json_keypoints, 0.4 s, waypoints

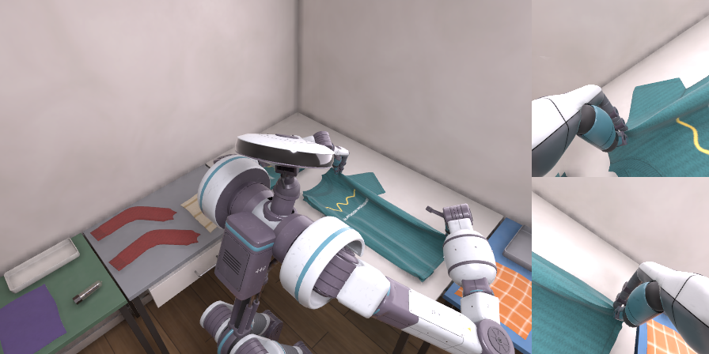R 765 -289 79, 1 0 -100, 100 0 1, 0, tips 22 48 154, 30 64 155, 6 61 155. L 767 300 79, 1 0 -100, -100 0 -1, 0, tips 21 -43 154, 30 -62 155, 6 -63 155. Base. Camera -397 -530 1292, 48 58 -66, 74 -67 -5
{"right": {"points": [764.2, -288.8, 199.4, 754.9, -289.2, 79.4, 774.9, -289.2, 79.5], "thumb": [21.6, 47.9, 153.5], "index": [29.9, 63.9, 154.8], "middle": [6.4, 61.2, 154.7]}, "left": {"points": [766.1, 300.4, 199.3, 757.1, 300.3, 79.3, 777.1, 300.3, 79.4], "thumb": [21.1, -42.8, 154.4], "index": [30.0, -62.1, 154.6], "middle": [6.2, -63.3, 154.7]}, "base": [0.0, 0.0, 0.000]}

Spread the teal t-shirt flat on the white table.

{"right": {"points": [759.6, -289.6, 210.3, 749.6, -290.0, 90.3, 770.0, -290.0, 90.4], "thumb": [24.7, 75.1, 142.1], "index": [28.6, 46.6, 147.1], "middle": [6.9, 52.0, 149.9]}, "left": {"points": [760.9, 300.5, 210.3, 751.5, 300.4, 90.2, 771.5, 300.4, 90.3], "thumb": [24.8, -74.8, 142.3], "index": [28.5, -43.3, 146.6], "middle": [6.8, -54.3, 149.9]}}
